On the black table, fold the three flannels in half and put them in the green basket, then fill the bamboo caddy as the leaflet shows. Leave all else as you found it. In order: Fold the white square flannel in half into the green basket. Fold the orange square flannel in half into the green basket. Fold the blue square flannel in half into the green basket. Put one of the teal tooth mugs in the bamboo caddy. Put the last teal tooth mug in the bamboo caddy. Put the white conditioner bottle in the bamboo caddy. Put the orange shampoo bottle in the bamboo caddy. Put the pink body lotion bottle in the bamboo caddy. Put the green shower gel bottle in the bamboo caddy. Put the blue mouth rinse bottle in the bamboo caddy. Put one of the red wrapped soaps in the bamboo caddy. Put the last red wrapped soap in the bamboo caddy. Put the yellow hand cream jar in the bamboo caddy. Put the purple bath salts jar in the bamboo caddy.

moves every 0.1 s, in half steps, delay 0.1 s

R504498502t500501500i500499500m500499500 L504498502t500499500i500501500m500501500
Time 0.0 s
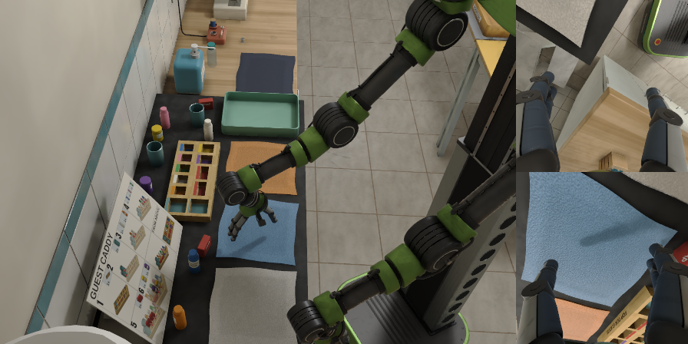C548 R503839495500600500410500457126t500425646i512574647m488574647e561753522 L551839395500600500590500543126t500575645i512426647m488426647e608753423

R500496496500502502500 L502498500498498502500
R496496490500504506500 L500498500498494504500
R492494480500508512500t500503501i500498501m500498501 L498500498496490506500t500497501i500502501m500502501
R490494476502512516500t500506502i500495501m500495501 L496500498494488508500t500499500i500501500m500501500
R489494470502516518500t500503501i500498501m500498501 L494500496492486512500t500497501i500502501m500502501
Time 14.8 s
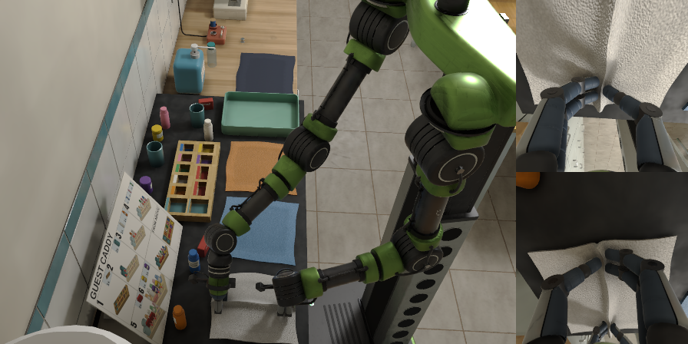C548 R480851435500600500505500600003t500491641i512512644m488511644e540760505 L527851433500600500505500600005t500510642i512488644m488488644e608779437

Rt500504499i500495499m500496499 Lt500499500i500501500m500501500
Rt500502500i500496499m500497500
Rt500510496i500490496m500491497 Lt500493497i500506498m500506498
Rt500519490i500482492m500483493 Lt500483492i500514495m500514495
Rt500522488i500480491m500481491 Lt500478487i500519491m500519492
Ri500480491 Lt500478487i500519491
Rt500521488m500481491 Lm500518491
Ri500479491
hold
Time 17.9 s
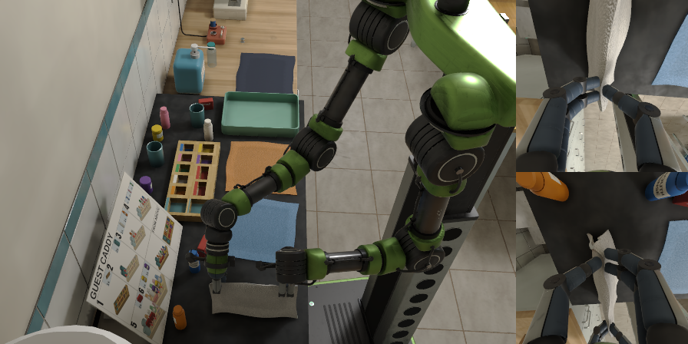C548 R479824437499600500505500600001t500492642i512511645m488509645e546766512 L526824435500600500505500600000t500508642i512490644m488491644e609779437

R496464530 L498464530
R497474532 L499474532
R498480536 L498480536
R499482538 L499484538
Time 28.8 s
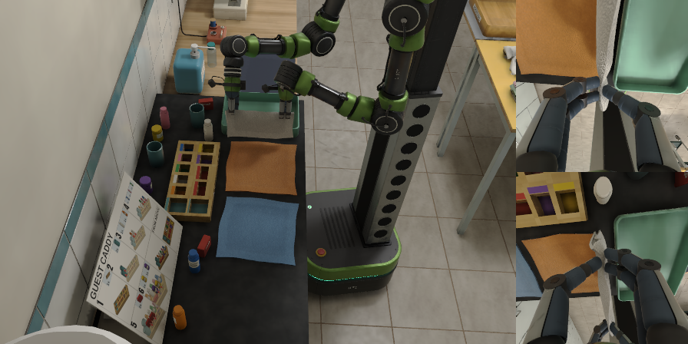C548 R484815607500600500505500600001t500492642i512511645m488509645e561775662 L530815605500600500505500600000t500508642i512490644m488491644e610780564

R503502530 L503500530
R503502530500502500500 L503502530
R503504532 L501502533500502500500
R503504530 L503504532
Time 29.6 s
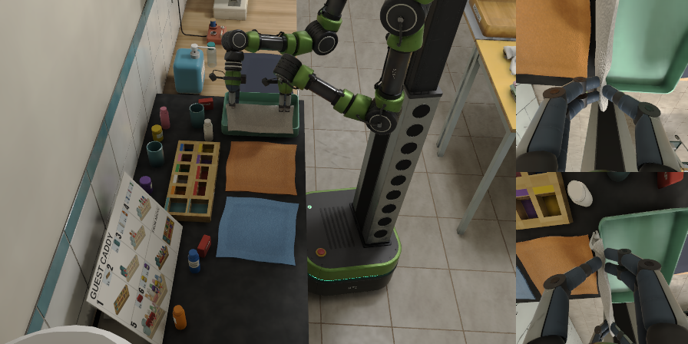C548 R484816618500600500506500600001t500492642i512511645m488509645e564776666 L531816616500600500506500600000t500508642i512490644m488491644e607780565

R503516524 L503514524
R505522524 L503522524
R504526522 L502526522
R504528522 L504528522
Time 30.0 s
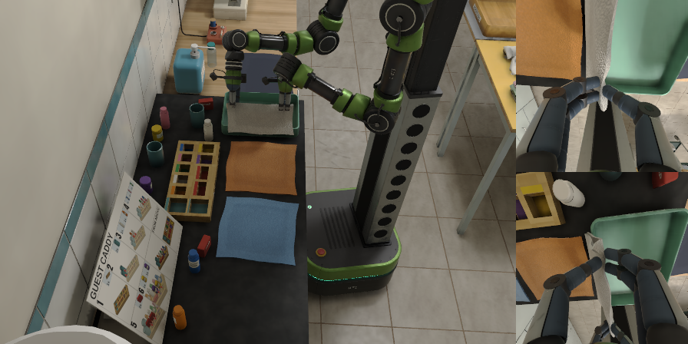C548 R484819621500600500506500600001t500492642i512511645m488509645e566776667 L531819619500600500506500600000t500508642i512490644m488491644e606780565

R502528522 L504528522
R503526524498500501500 L505528524
R502524522 L504524522498500501500
R503514516 L505516515
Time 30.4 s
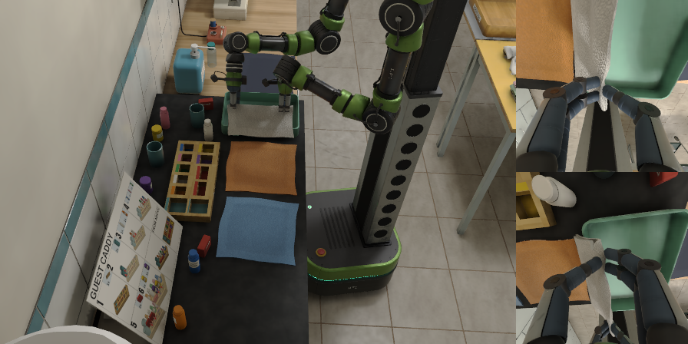C548 R484825626500600499506501600001t500492642i512511645m488509645e568777669 L531825624500600499506501600000t500508642i512490644m488491644e605780566

R502506508498500501500
hold
hold
hold
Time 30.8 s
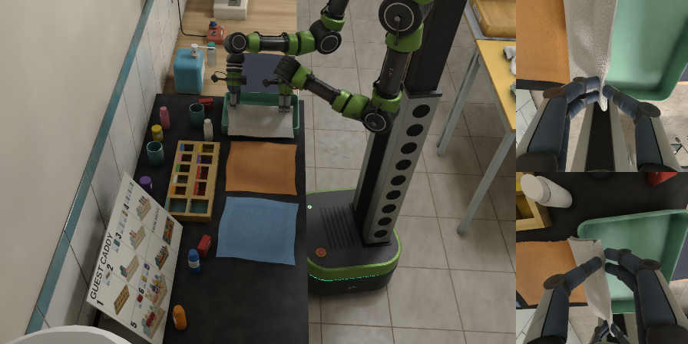C548 R484826627500600498506502600001t500492642i512511645m488509645e568777670 L531826625500600499506501600000t500508642i512490644m488491644e605780566

hold
hold
R503500497
L501498498498500501500
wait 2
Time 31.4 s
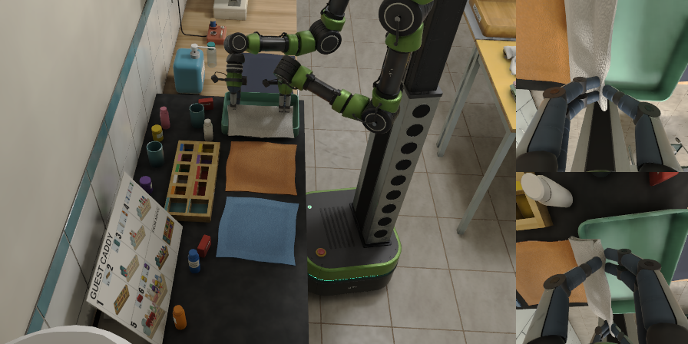C548 R484826626500600498506502600001t500492642i512511645m488509645e568777669 L531826624500600498506502600000t500508642i512490644m488491644e605780566

R502498499
hold
R501500502 L501502502
R502506508498500501500 L503508510
R503514516496500499500 L503516518498500501500
R505520524 L505520524496500501500
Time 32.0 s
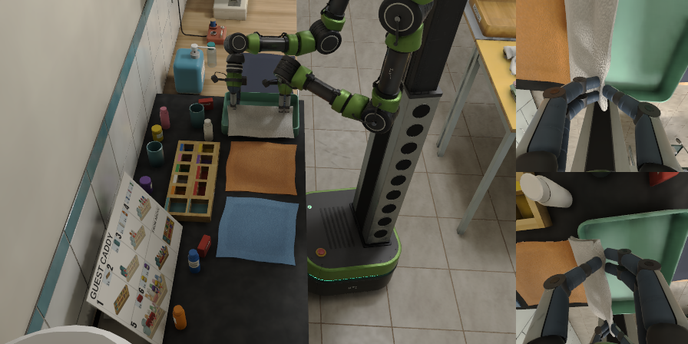C548 R484827627500600498506502600001t500492642i512511645m488509645e568777670 L531826625500600498506502600000t500508642i512490644m488491644e605780566

R504520528496500499500 L504520526494500502500
R504520528496500501500 L504518528
R504518528494500502500 L504518528496500501500
R502518529 L504520528496500499500
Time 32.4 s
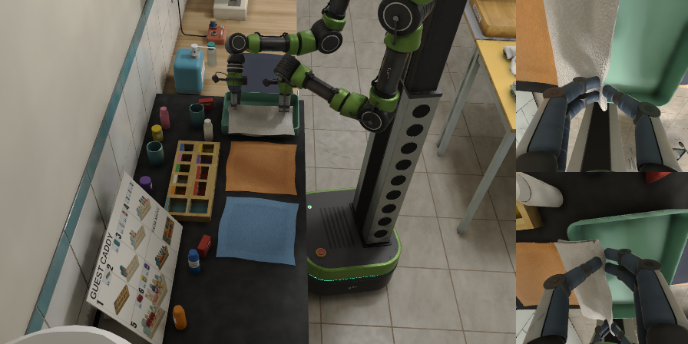C548 R485830631500600495506505600001t500492642i512511645m488509645e570778671 L531830630499600495506505600000t500508642i512490644m488491644e603780567

R504518526496500501500 L502520527
R504520526496500499500 L504520526496500499500
R504522526494500500500 L504520526496500501500
R504522526 L504522526494500502500
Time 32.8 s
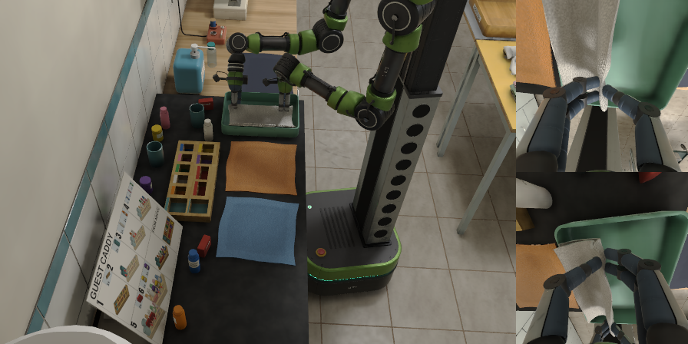C548 R485834637500600492506508599001t500492642i512511645m488509645e571778673 L532834635500600492506508600000t500508642i512490644m488491644e600780570

R503522524494500502500 L504522526494500502500
R505522524494500502500 L503522524494500502500
R505522524494500502500 L505522524
R502520522496500501500 L504522522496500501500
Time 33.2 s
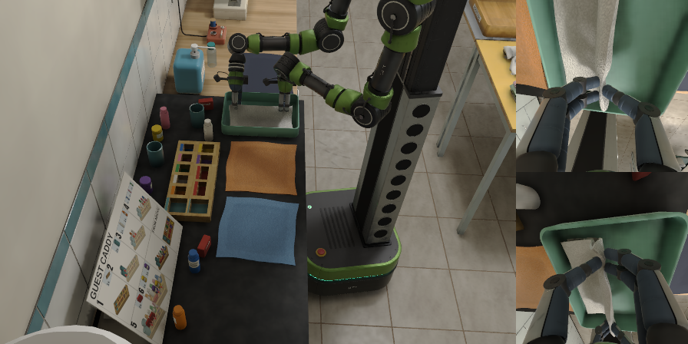C548 R485838640499599488506512599001t500492642i512511645m488509644e572778674 L532838639499599489506511599000t500508642i512490644m488491644e598779571

R502520522496500499500 L504520522496500499500t500478487
R504520520496500499500 L503520518496500499500
R503518518 L501518518496500501500
R503518516496500501500 L503518518
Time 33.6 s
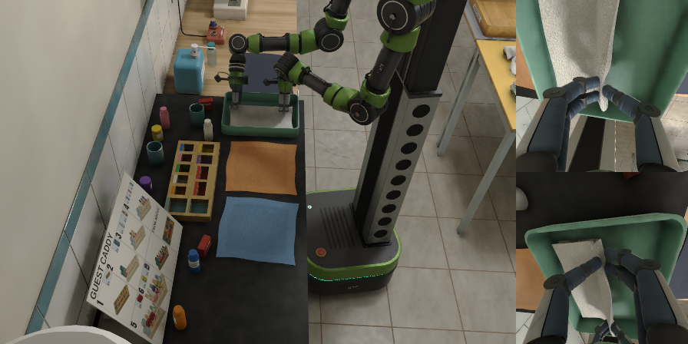C548 R486842644500599486506514599001t500492642i512511645m488509644e573778675 L532842643499599486506514599000t500508642i512490644m488491644e595779575

R503516516 L505516515496500501500
R503514516 L504514513
R504512513498500501500 L504512513
R503510512 L501510512498500501500
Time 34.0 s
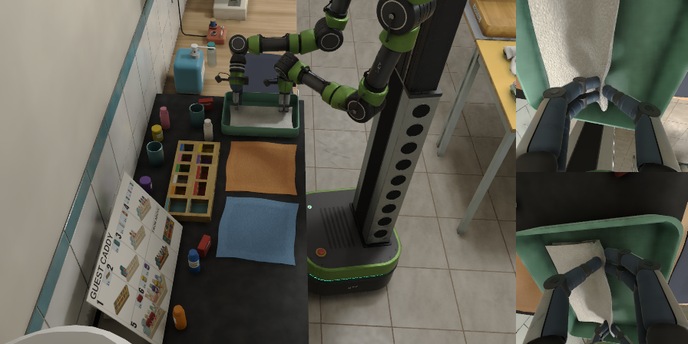C548 R486845647499599484506516599001t500492642i512511645m488509644e573778675 L532845645499599484505516599000t500508642i512490644m488491644e594779576

R503508510498500501500 L503510510
R502508508498500501500 L502508508
R502506506 L502508508
R501504504
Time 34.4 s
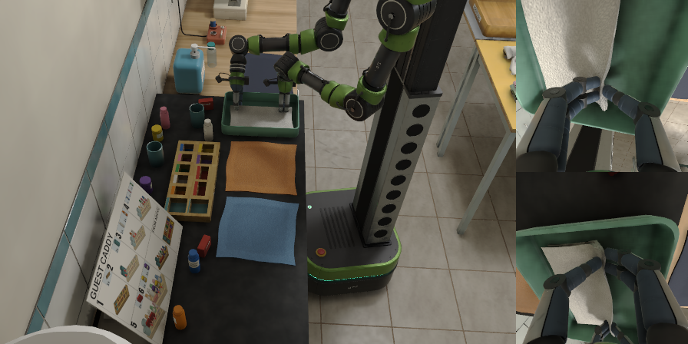C548 R486846649499599483506517598001t500492642i512511645m488509644e573778676 L532846647499599483505517598000t500508642i512490644m488491644e593778578

hold
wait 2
Rt500519490i500483492m500484493 L504498499498500501500t500481490i500516493m500515493
Rt500505497i500495497m500497498 Lt500495497i500504498m500503498
Rt500488502i500510500m500512501 Lt500513502i500490501m500488501
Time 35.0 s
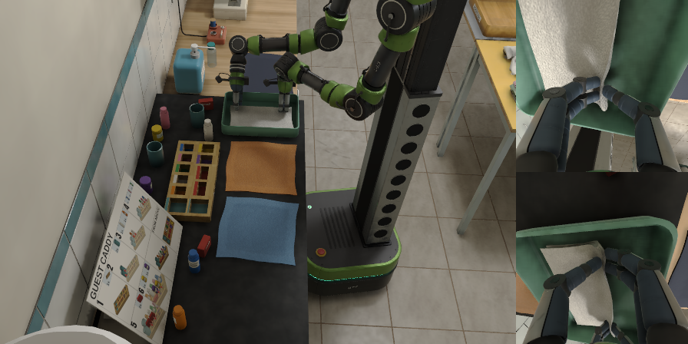C548 R486847649499599483506517598001t500492642i512511645m488509645e572778676 L532847648499598483505517598001t500508642i512490645m488491644e592778578

Rt500481503i500515501m500517502 Lt500519503i500484502m500483502
Rt500479504i500516502m500518502 Lt500521504i500483502m500482502
Rt500488502i500510501m500510501 Lt500511502i500490501m500490501
Rt500496501i500504501 Lt500503501m500497501
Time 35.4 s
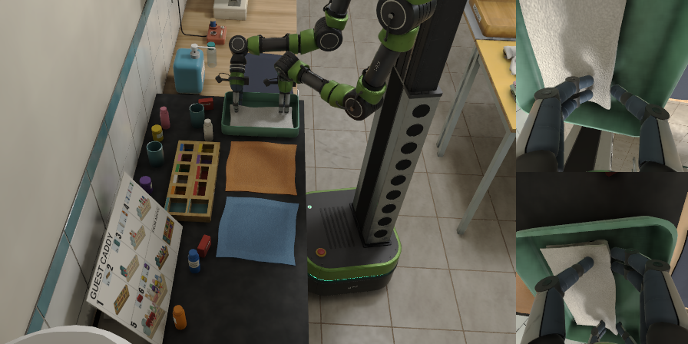C548 R486847649499598483506517598034t500474645i512525646m488525647e572778676 L533847648499598482505518598035t500527645i512475646m488475646e592778579

Rt500501500m500499500
R502494501t500501500m500501500 L500496500t500499500m500499500
R503488503m500501500 L501488502t500501500m500499500
R504480505t500498500i500501500m500502500 L501480504t500502500i500498500m500498500
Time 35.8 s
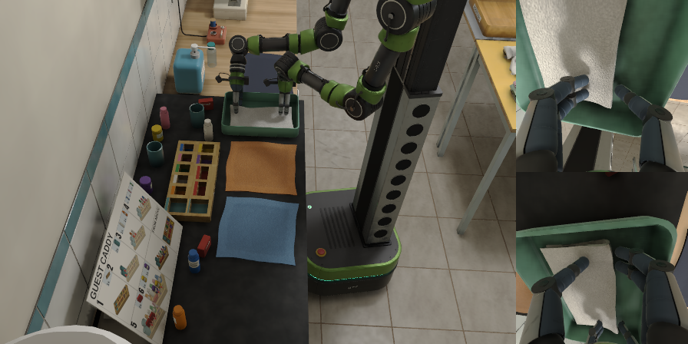C548 R486846650499598483506517598037t500472646i512527647m488527647e572778676 L532846648499598482505518598037t500527646i512473646m488473647e592778579

R504474505 L504472505
R503468503t500497500i500503500m500502500 L503468503502500499500t500503500i500497500m500497500
R502462501502500499500m500502500 L502462501
R502456493504500499500t500497500i500504500m500504500 L501458496506500498500t500504500i500497500m500496500
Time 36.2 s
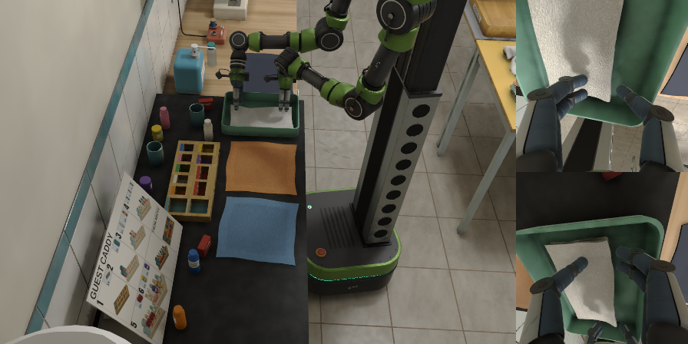C548 R486841650499599483506517598042t500470646i512529647m488529647e573779676 L532841649499599483505517598043t500530646i512471646m488471647e592778579

R502450485508500500500t500497500m500503500 L502452485508500500500
R501452477510500499500t500497500i500503500m500503500 L501452475510500499500t500503500i500497500m500497500
R501458468510500499500m500502500 L502458466510500499500
R501468460508500500500 L500468458508500500500
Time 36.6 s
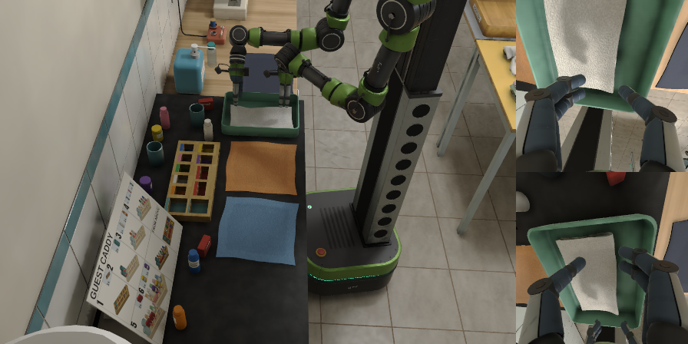C548 R486834648499599488506512599048t500467646i512532647m488532647e574779675 L532833646499599488506512599049t500534646i512468646m488468647e595779575

R500476450508500500500t500499500 L502476449508500500500
R500480442506500500500 L500482442506500500500
R502484435506500500500 L502486435506500500500
R502486430 L502488430
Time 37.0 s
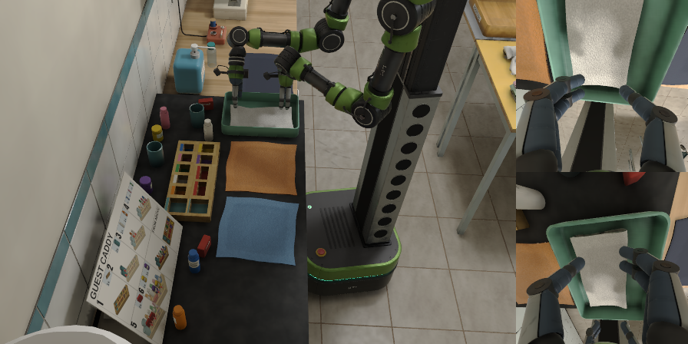C548 R485830640500600492506508599049t500466646i512532647m488533647e573778674 L532830638499600492506508600050t500534646i512467646m488467647e598780571

R502488429504500501500 L504490428504500499500
R502492429504500501500 L504492428504500499500
R502496430504500499500 L502496430504500499500
R503498432504500499500 L502498430504500501500
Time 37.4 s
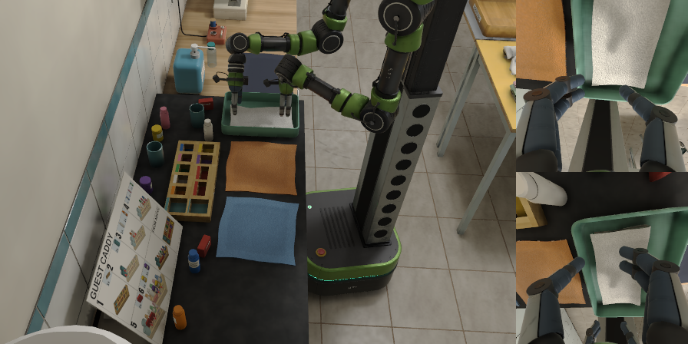C548 R486829626500600495506505600050t500466646i512532647m488533647e570778670 L532828624500600496506504600050t500534646i512467646m488467647e606780565

R502498435 L501500433
R502498435 L502500435
R502500437 L502502437
R502500437501500502500 L502502437
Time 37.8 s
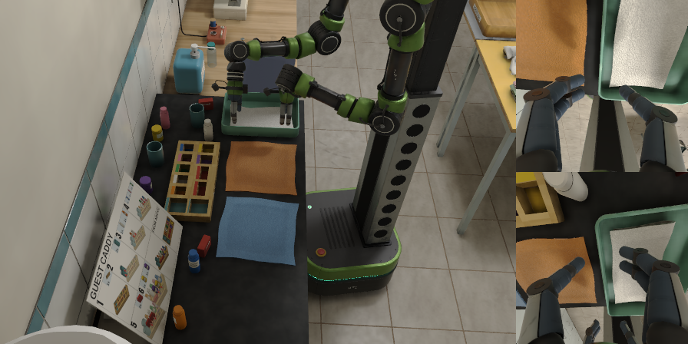C548 R485829615500600497506503600050t500466646i512533647m488533647e567777667 L532829613499600497506503600050t500534646i512467646m488467647e611780563

R504502436 L502502437500500500500
R502502437502500499500 L502502435
R502504437 L502504435502500499500
R502504437 L502506435
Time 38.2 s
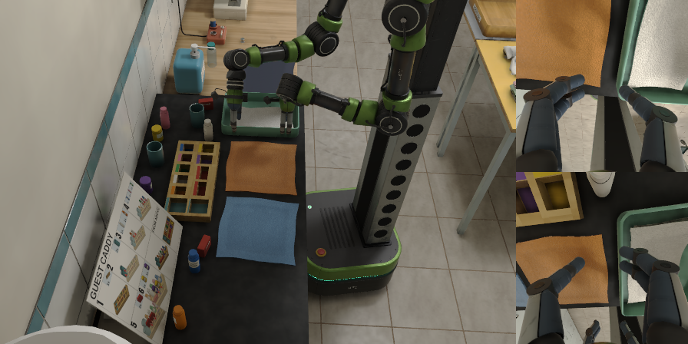C548 R486829604500600498506502600050t500466646i512533647m488533647e563775662 L532829601500600498506502600050t500534646i512467646m488467647e615779563

R502506435 L502508437
R502508437501500502500 L502508437
R502508437 L502510437
R503508441 L503510441500500500500
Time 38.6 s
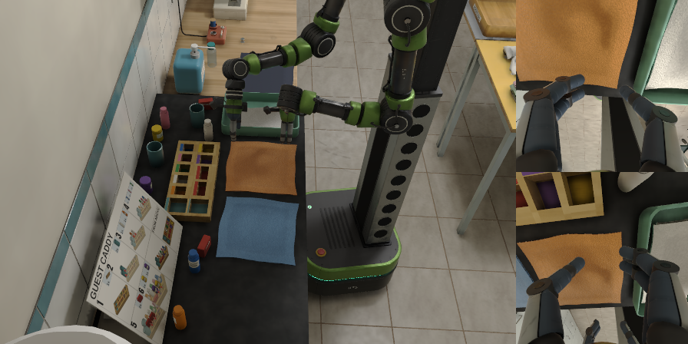C548 R486831594500600499506501600050t500466646i512533647m488533647e561774659 L532830592500600499506501600050t500534646i512467646m488467647e617779565

R503508445500500500500 L503510445
R502510449 L504510449
R502510456 L501510454500500500500
R503510460 L502510458
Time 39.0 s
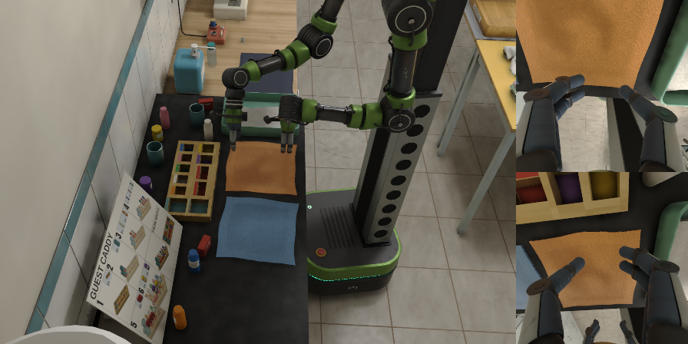C548 R486833583500600499506501600050t500466646i512533647m488533647e556771652 L532833581500600500506500600050t500534646i512467646m488467647e618779567

R502508466500500500500 L502508464
R504508470 L504508470
R501506475 L501506475
R503504482 L501506483500500500500
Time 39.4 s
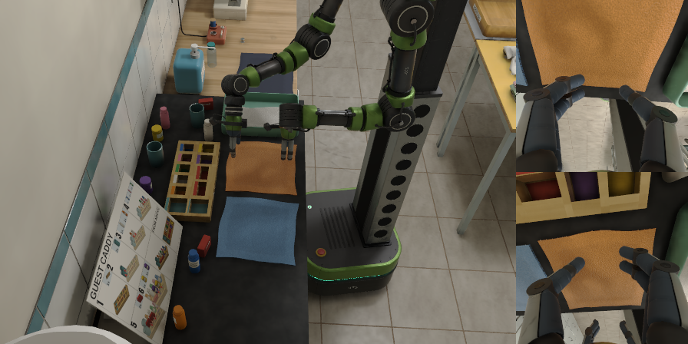C548 R486835578500600499506501600050t500466646i512533647m488533647e554769649 L532834575500600500506500600050t500534646i512467646m488467647e617779568

R502500491501500502500 L502502491
hold
hold
R502498501500500500500
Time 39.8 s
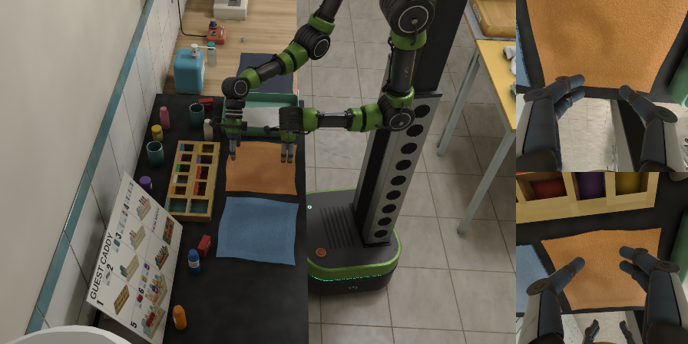C548 R486835576500600500506500600050t500466646i512533647m488533647e554768648 L532835574500600500506500600050t500534646i512467646m488467647e617779568

hold
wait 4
R502504501 L503504503
R502512501 L502512501
R504520499 L504520501
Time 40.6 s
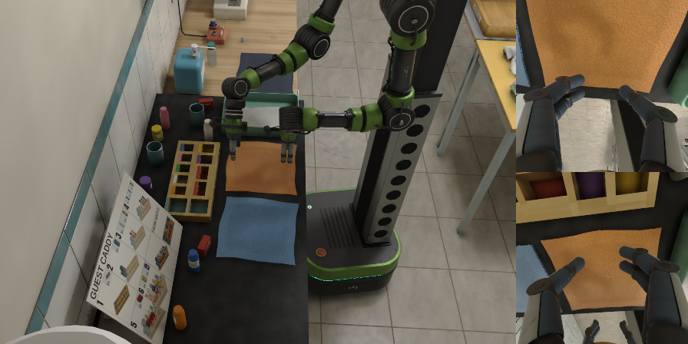C548 R486836576500600500506500600050t500466646i512533647m488533647e554768648 L532836574500600500506500600050t500534646i512467646m488467647e617779568

R504526499 L506526500
R504532499 L506532500
R504538501 L506538500
R504540501 L506540500
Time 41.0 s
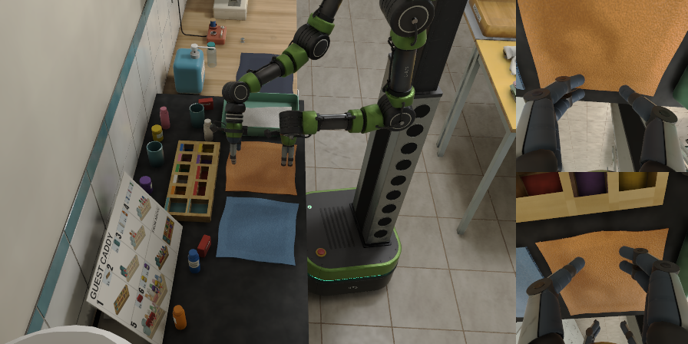C548 R486841576500600500506500600050t500466646i512533647m488533647e553768647 L533841573500600500506500600050t500534646i512467646m488467647e618779568

R504540501 L504540501
R502536501 L504538501
R502532501 L502534499
R501526502 L502526499
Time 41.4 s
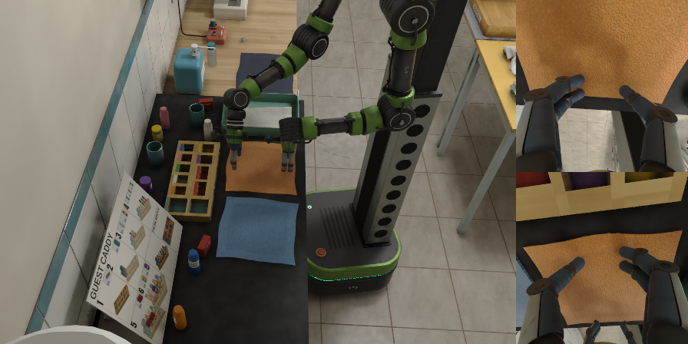C548 R486847576500600500506500600050t500466646i512533647m488533647e552767646 L534847573500600500506500600050t500534646i512467646m488467647e617779568

R502520501 L501520502
hold
R502504501
L502500501
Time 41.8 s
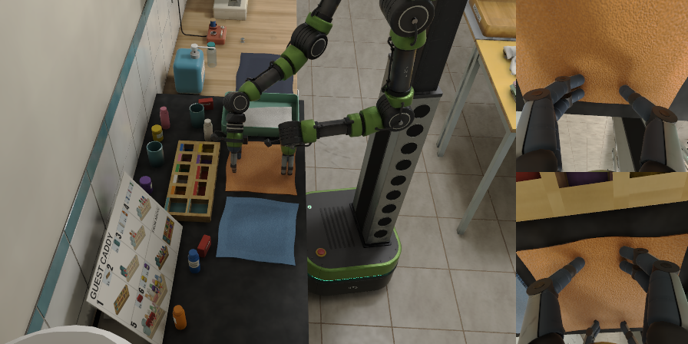C548 R486850575500600500506500600050t500466646i512533647m488533647e551766645 L533850573500600500506500600050t500534646i512467646m488467647e617779568

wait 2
R502502501 L502502501
R502506501t500501500i500499500 L502504501
Rt500505499i500496499m500496499 Lt500494499i500504500m500504499
Rt500509498i500493499m500493499 L502504501t500489498i500507499m500508499
Rt500512497i500491498m500491498 Lt500486496i500510498m500511498
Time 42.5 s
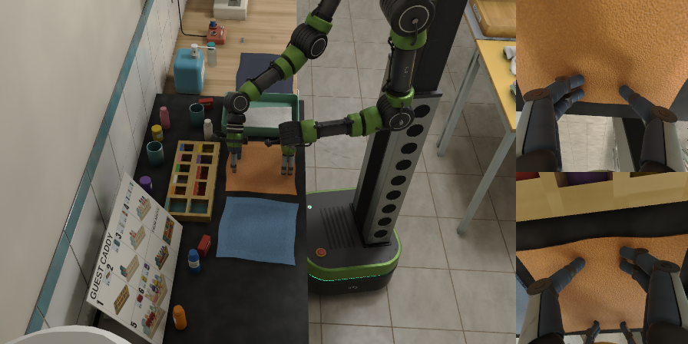C548 R486851576500600500506500600046t500469645i512532646m488532646e551766644 L534851573500600500506500600045t500530645i512468646m488468646e617779568

Rt500509498i500491499m500492499 Lt500490498
Rt500508499i500489499m500491499 Li500507499m500509499
Rt500503500i500491499m500494500 Lt500500501m500506500
Rt500502500i500490499m500494500 Li500502501m500504500
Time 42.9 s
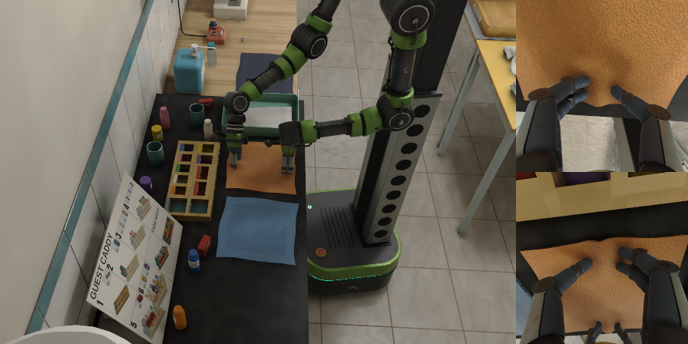C548 R486851576500600501506499600031t500479643i512530646m488525645e551766644 L534851573500600499506501600029t500521643i512476645m488474646e617779568

Rm500497500 Lt500504501i500499501m500502500
Rt500500501m500497500 Lt500505502m500501500
Ri500492500 L501502502t500506502i500498501m500500501
Rt500504499i500490499m500494499 Lt500502501i500499501
Rt500508497i500486497m500491498 Lt500495499i500504500m500504500
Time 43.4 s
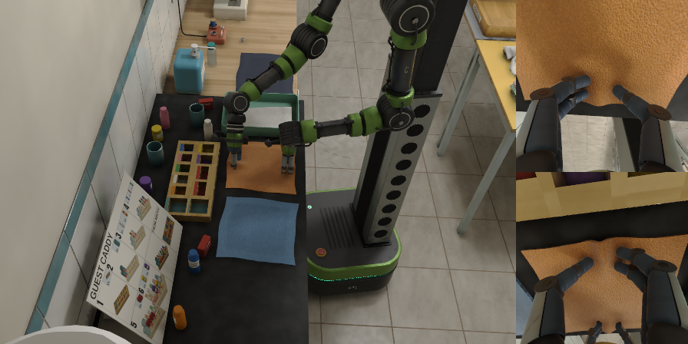C548 R486851576500600501506499600030t500480644i512528646m488524646e551766644 L534851573500600499506501600034t500525645i512475646m488473646e617779568

Rt500507498i500487498 Lt500489497i500508498m500509498
Rt500503500i500489499m500495500 Lt500488496i500509497m500510497
Rt500501501i500493499m500497500 Lt500486495i500513496m500514496
Rt500499501i500494499 Lt500491497i500509498
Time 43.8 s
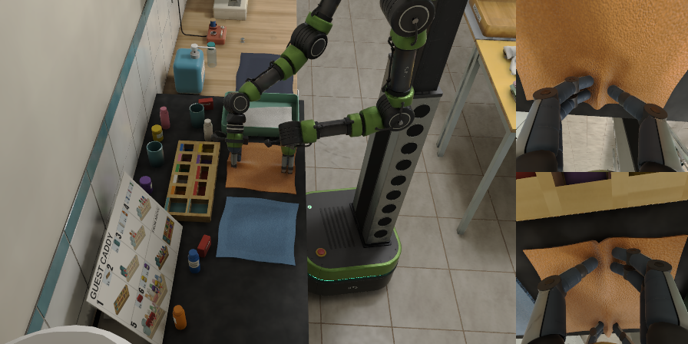C548 R486851576500600500506500600018t500486642i512522646m488519645e551766644 L534851573500600499506501600014t500513641i512483644m488480644e617779568

Rt500497501i500495499m500499500 Lt500498500i500504500m500505499
Rt500496502i500496500m500500501 Lt500503503i500500502m500501502
Li500499502m500499502
Rt500496502i500497501m500501501 Lt500506503i500496502m500498502
Rt500499501i500499500m500500501 Lt500507503i500495502m500497502
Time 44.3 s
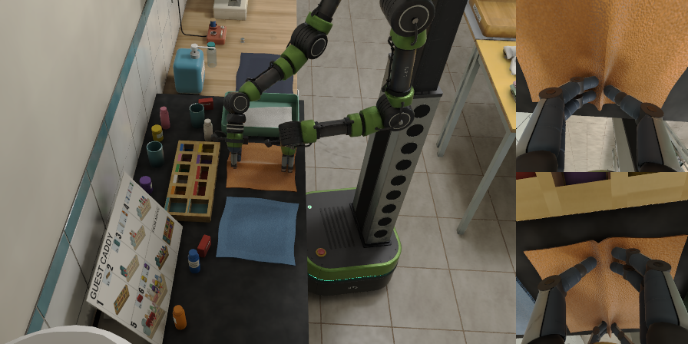C548 R486851576500600500506500600020t500483644i512522646m488518646e551766644 L534851573500600500506500600009t500512643i512487645m488485645e617779568

Rt500505499i500494499m500495499 Lt500508503i500494502m500496502
Rt500513495i500488496m500489497 Lt500504502i500497502m500498502
Rt500517492i500484495m500485495 Li500497502
Rt500520490i500480493m500481493 Lt500498500i500500501m500500501
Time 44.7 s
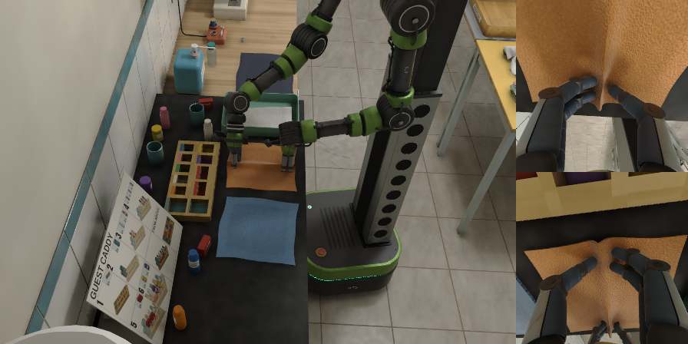C548 R486851576500600500506500600015t500487643i512521646m488517646e551766644 L534851574500600500506500600016t500518645i512485645m488484645e617779568

Rt500514494i500485495m500486495 Lt500490496i500506498m500506498
Rt500510496i500489497m500490497 Lt500484493i500511496m500510496
Rt500508497i500491498m500491497 Lt500487495i500509497m500509497
Rt500506498i500493498m500493498 Lt500495498i500505498m500506498
